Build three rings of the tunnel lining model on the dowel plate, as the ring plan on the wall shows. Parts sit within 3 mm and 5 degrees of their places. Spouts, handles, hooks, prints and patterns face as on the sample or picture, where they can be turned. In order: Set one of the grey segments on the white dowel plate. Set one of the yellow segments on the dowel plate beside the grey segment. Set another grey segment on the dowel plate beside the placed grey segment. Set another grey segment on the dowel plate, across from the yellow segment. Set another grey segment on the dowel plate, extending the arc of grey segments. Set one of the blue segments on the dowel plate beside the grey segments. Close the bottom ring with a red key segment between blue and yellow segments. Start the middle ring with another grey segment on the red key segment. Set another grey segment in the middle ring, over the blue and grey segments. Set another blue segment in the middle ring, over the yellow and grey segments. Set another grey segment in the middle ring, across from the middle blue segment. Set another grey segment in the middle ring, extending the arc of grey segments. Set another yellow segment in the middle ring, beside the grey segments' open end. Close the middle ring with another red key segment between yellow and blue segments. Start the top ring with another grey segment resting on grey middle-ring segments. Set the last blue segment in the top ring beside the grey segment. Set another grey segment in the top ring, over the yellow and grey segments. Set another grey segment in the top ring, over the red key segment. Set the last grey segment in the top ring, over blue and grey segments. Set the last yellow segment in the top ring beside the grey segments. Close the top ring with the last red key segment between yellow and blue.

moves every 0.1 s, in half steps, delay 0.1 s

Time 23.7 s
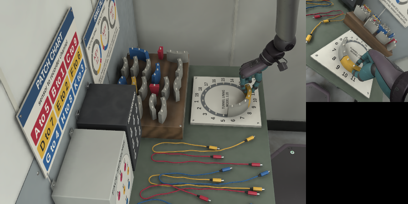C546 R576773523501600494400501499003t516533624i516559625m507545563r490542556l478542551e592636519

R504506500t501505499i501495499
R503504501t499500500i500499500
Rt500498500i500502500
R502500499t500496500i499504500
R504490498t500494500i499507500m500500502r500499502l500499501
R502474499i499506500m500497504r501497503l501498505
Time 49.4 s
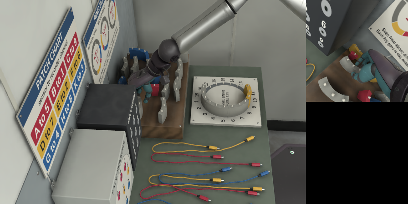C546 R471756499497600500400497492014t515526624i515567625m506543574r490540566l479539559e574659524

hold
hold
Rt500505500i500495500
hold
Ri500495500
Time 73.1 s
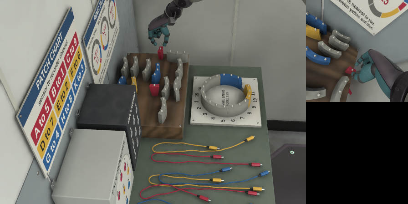C546 R491749575505600499404505527010t515528624i516563625m507543574r490540566l479539559e591654551

R503540501t500499501i500502501m500500501r500500501l500500501
R502532499t500503500i500497500m500500499r500500499l500500499
Rt500498501i500504501m500500501r500500501l500500501
hold
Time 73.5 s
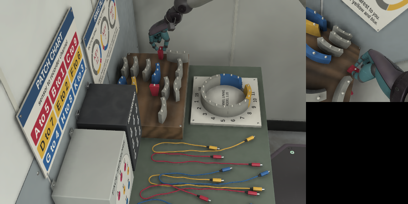C546 R491756575505600499404505528007t515530624i516562625m507543573r490540566l479539559e589657551

R502500499501500502500
Ri499502500
hold
hold
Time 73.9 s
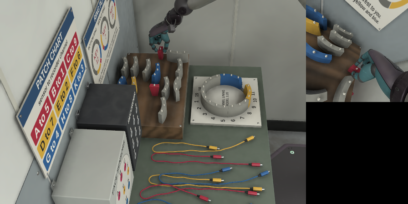C546 R491757575504600499404505528010t515528624i515565625m507543574r490540566l478539560e589657551

Rt500506500i500495500
hold
Ri501495500
Ri501495500
Rt500503499i501496499r500500499
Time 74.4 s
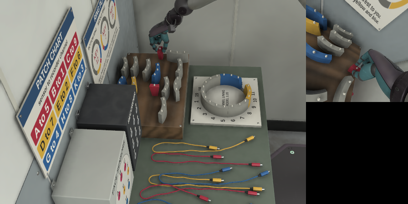C546 R491757575504600499404505528004t515533625i515561626m507543574r490540566l478539560e589657551

Rt501508497i501492497m500500497r500500497l500500498
Rt501513496i501489496l501500497
Rt501512496m500500497r500500497
R502492499m500500497r500500497l501501497
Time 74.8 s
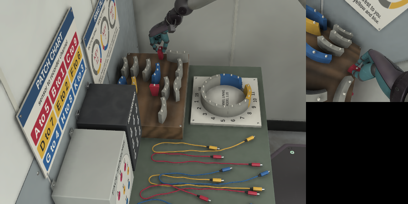C546 R491757575504600499404505528003t515533624i516559625m507544572r490540564l478539558e589657551

R502484499m500500497r500500497
R502462499i502489496m500500497r500500497l500500498
R503440501m500500497r500500497l500500498
R511418495500498500500
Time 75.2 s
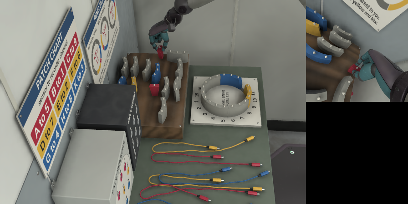C546 R491755575505600499404505528002t515534624i516560625m507544569r490540561l479540555e590656551

R527408487500494500500m500500497r500501497l500501498
R552422474500486500500
R582454459500478500500m500500497l500501498
R604486448500472500500
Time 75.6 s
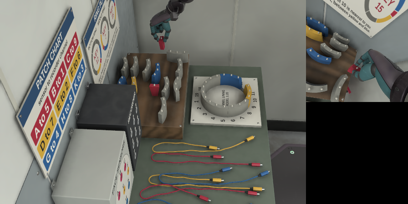C546 R495742573504600499403504525003t515534624i516559625m507544565r490541557l478541553e596647550

R616508442499468498500m500501498r500501499l500501499
R620518440499466498500
R620522440499466498500
R619522438500466500500t502511497r499502499
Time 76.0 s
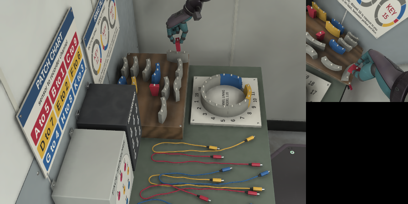C546 R512741564505600500400505509003t515534624i516559625m507545563r490542556l478542551e610639552

R621522437500466500500
R621522439500464500500
R621522439499466498500
R620522440499466498500
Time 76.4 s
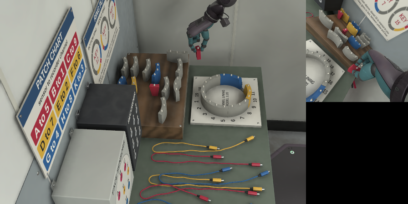C546 R532745554504600502401505489003t516534624i516559625m507545563r490543556l478542551e624635557

R620522440499466498500
R620522440500466500500
R621522439498466501500
R615522440498466501500
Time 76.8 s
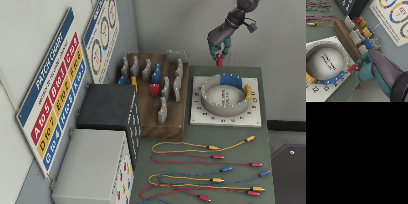C546 R551749544504600503405505470003t516534624i516559625m507545563r490543556l478542551e638635561

R606524444497470499500
R584528458499476498500
R555534472499484498500
R529532486
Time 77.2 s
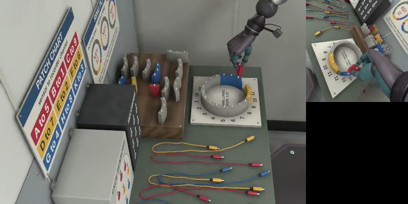C546 R569753535504600503411505454003t516534624i516559625m507545563r490543556l478542551e650637565

R513526494
R504516498
hold
hold
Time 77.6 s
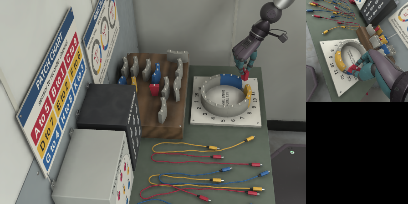C546 R573757534504600503413505451003t516534624i516559625m507545563r490543556l478542551e649639567

hold
hold
R502496499499500503500
R504496498499502507500
R506508499498502510500
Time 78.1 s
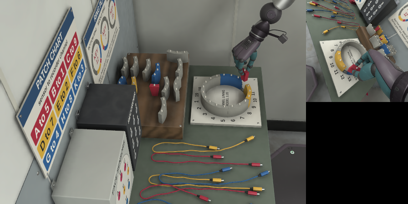C546 R572758534503600503413504451003t516534624i516559625m507545563r490543556l478542551e649639567

R506526499498502510500
R504548500
R502558499
R500556500
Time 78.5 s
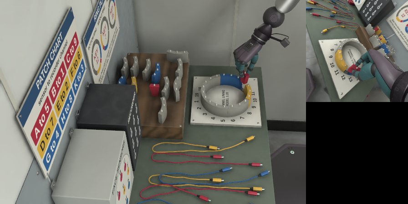C546 R573762534499600502413500452003t516534624i516559625m507545563r490543556l478542551e650643571

R500548500
R502538499
R502530499
R503524501
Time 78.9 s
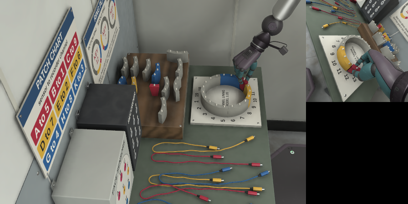C546 R573770534499600501413500451003t516534624i516559625m507545563r490543556l478542551e643648575

R503520501
hold
hold
hold
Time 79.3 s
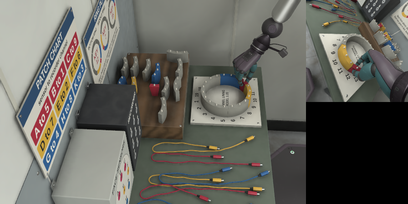C546 R573772534498600502413499452003t516534624i516559625m507545563r490543556l478542551e641650576

hold
R502506499t501505499i501495499
R502504499t500501500i500500501
Rt500498500i500502500
R502498499t500496500i500503499
R502488499t500495500i500504499
R500476500
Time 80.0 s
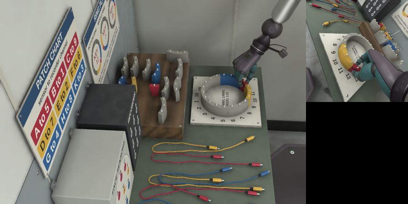C546 R573773534499600502413500452006t516532624i516562625m507545563r490543556l478542551e641650576

R490456503500504500500i499503500m500499504r500499502l500499501
R474442506500506500500t499498500m500499506r500498506l501498505
R444434513498514501500i499502500m500500506r500499504l500499503
R416436520498520501500m500500502r500497504l501499505
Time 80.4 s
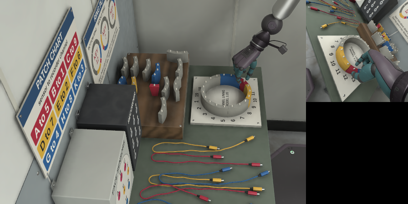C546 R572767534499600502412500453012t515528624i515566625m507544566r490542558l478541553e644646573

R396440525498524501500m499499504r500498504l501499504
R386444528499526503500m499499504
R382448528499526503500m499500505l500499502
R380452529499528503500m500500502r500500502
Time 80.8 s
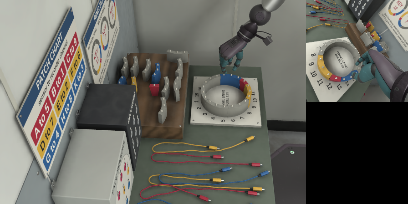C546 R556757538499600501407499464013t515527624i515567625m506543571r490539564l479539558e638640567

R378456530499528503500m500501502l500500501
R378458530499528503500
R378462530499528503500r500501501
R380466529499528503500
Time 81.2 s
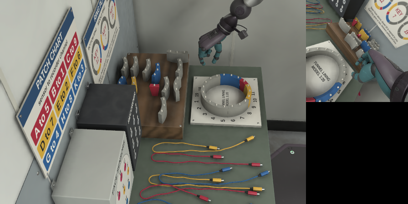C546 R536750543498600500402498479013t515527624i515568625m506543574r490539565l478539559e625636559

R386472528499526503500
R399482526501522502500
R429500518501516502500
R459516512501510502500
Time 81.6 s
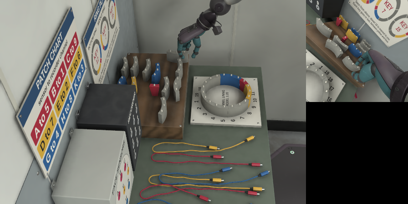C546 R517746548497600500400497494014t515527624i515568625m506544574r490540566l478539560e612637551

R485522505
R496518502
hold
hold
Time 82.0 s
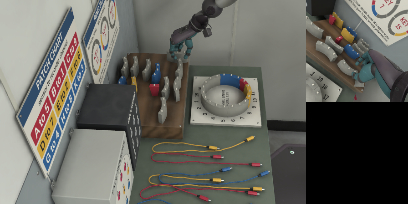C546 R511748550497600500400497498014t515527624i515568625m506544574r490540566l478539560e607639550

hold
R503500501
hold
hold
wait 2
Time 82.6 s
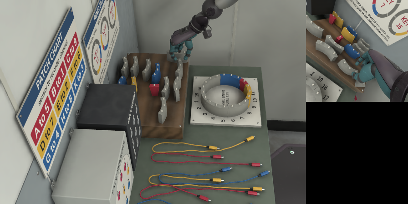C546 R511749550497600500400497498014t515527624i515568625m506544574r490540566l478539560e606639550

hold
R503498501
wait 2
R504506498
R504514498
R504528500
R503538501
R503538501
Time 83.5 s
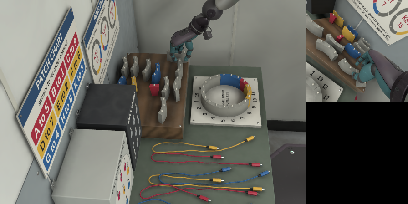C546 R512751550497600500400497498014t515527624i515568625m506544574r490540566l478539560e606640550

R502530499
R502516499
R502508499
hold
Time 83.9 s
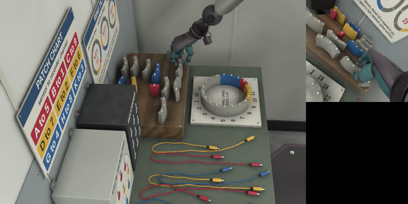C546 R512757550497600500400497498014t515527624i515568625m506544574r490540566l478539560e603643552

hold
hold
Rt500504500i500497500
hold
Rt500504500i500497500
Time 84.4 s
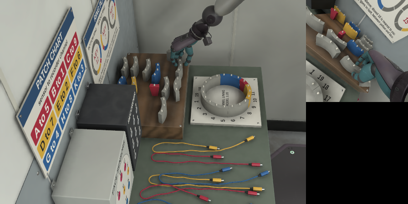C546 R512757550497600500400497498013t515527624i515567625m506544574r490540566l478539560e603643552

Rt500504500i500497500
Ri500497500
Rt500504500i500497500
Rt500504500i500496500
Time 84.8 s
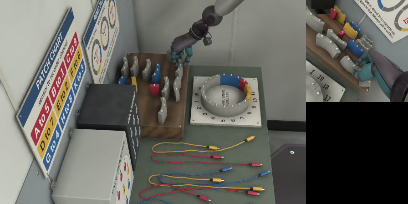C546 R512757550497600500400497498007t515532624i515564625m506544574r490540566l478539560e603643552

Rt500504500i500501500
Rt500503499i500497499
Rt501507498i501493498m500500497r500500498l501500498
R502498499t501509496i502488496r500500497
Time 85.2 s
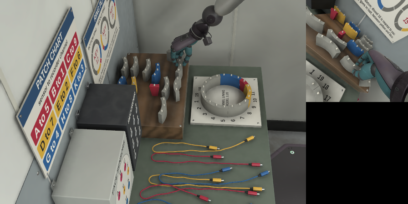C546 R512757550497600500400497498003t515535624i515563625m506544574r490540566l478539559e603643552

R502488499i502489497m500500497r500500497l501500497
R506478499500498500500t501510497i502489497m500500497r500500497
R528474493498492501500t501511497m500500497r500500497l501500497
R556474487498482501500m500500497r500500497
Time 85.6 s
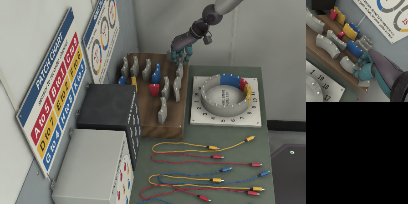C546 R512755550497600500400497498003t515535624i516561625m506544570r490540562l479539556e604643552

R589480482498474501500m500500497r500500497l500500498
R614482476497466499500m500500497r500501497l500500498
R625486473497462499500
R630488470497458499500m500500497r500501498l500501498
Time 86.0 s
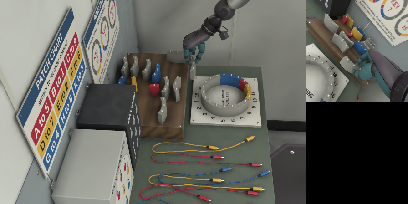C546 R526752547497600499402497483002t515535624i516561625m506544567r490540559l479539553e616641559

R630490470496458500500
R632490469495458498500
R633488471495458498500m500501498r500501499l500501499e636538552
R630488470496458497500e632538539
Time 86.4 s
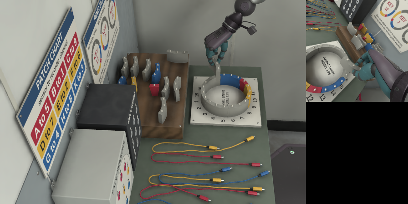C546 R548751542498600496408497461003t515535624i516561625m506544564r490541557l479540552e637643570

R622492472497460499500
R608498475497466499500t502511497r499501499l500501499
R578512481497476499500
R546524488499484498500
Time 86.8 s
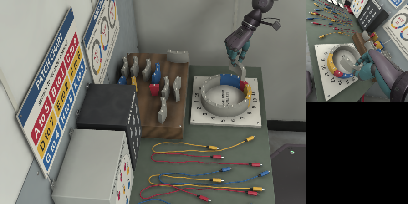C546 R567750538499600495419496442003t515535624i516561625m506545563r490542556l478542551e657649575

R521526494499492498500
R508520498
hold
hold
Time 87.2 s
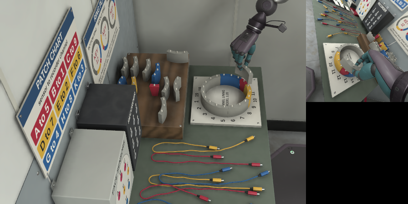C546 R571754537500600494422496438003t515535624i516561625m506545563r490542556l478542551e661653577

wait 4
R501500497
hold
hold
hold
R500504500497500499500
R501508502495500498500
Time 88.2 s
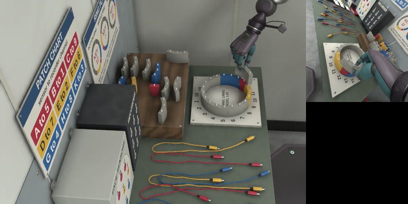C546 R571754537500600494422496438003t515535624i516561625m506545563r490542556l478542551e660653578

R501518502
R500524500
R500526500
R500526500
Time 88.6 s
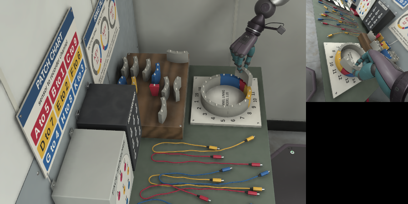C546 R571757537501600492422496438003t515535624i516561625m506545563r490542556l478542551e660656579

R502524499
R502520499
R502514499
hold
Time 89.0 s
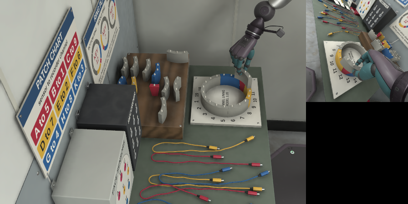C546 R571760537500600492421495438003t515535624i516561625m506545563r490542556l478542551e658658581

R502512499
hold
hold
hold
R502506499t501505499i501495499
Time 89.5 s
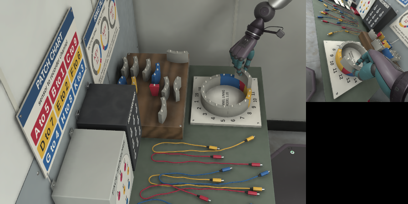C546 R571761537500600492421495438003t516535624i516561625m506545563r490542556l478542551e658658581

R502504499t499500500i500499500
R502502499t500498500i500502500
R501498497t500496500i500504500
R501488497t500493500i500505500m500500502r500499502l500499501
R499476498t500493500i499505500m500499506r500498506l501497503
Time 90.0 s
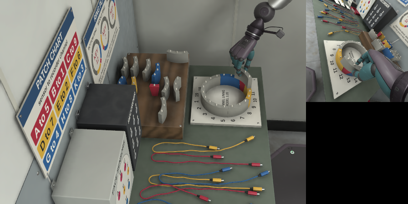C546 R571761537501600492422496438007t516532624i516565625m506545563r490542556l478542551e658658581

R484458504500502500500i499501500r500500505l500499504
R463448507498506501500m500500506r500499503l501499503
R428450514499512503500m500500502r500500502l501499506
R397460518499518503500m500500502r500500502
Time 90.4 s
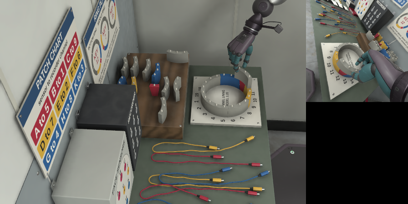C546 R568754538500600492420495440014t515526624i515567625m506544569r490541561l478540555e658655579

R377470522502522504500m500500502r500500502
R369476524502524504500r500500502
R367478525502524504500m500500502r500500502
R368478526501524506500m500500502r500500502
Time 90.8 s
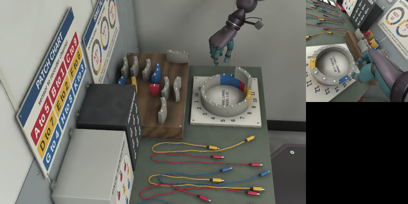C546 R548750542498600492414494450014t515526624i515567625m507544571r490541564l479539559e646652578

R368480526501524506500
R368482526503524505500m500500502
R367484525503524505500
R367486525503524505500
